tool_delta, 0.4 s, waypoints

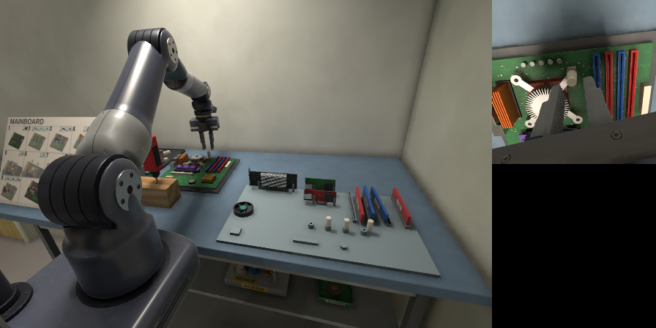R -186 339 938, 0 100 1, 100 0 -7, 24. Base. Camera 424, -3 42 91, 100 7 0

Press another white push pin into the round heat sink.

R405602472500500515500 B500500500
